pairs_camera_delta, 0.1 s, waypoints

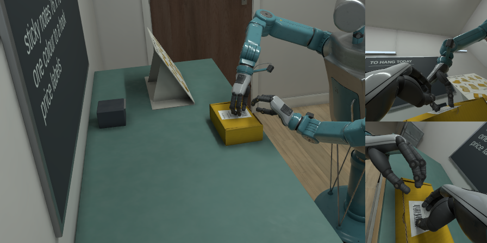R 223 -44 1553, 6 89 45, -56 41 -72, 31, tips 15 24 125, 21 69 126, 4 70 125. L 276 -58 1495, -70 -2 71, 46 75 47, 17, tips 15 -31 125, 21 -62 126, 4 -63 126. Base. Camera 1582, -6 -89 -46

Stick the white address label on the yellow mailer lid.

R: position x=-1 y=-9 z=-4 rotation rx=+0.0 ry=-0.4 rz=-0.4 grip=+1 thumb thumb_x=+1 thumb_y=+0 thumb_z=+0 index index_x=+1 index_y=+1 index_z=+0 middle middle_x=+0 middle_y=+1 middle_z=+1 | L: position x=+3 y=+1 z=-17 rotation rx=+0.0 ry=-0.8 rz=-0.3 grip=+1 thumb thumb_x=+0 thumb_y=+0 thumb_z=+0 index index_x=+0 index_y=+0 index_z=+0 middle middle_x=+0 middle_y=+0 middle_z=+0 | base forward=+0 left=+0 turn_left=+0.0
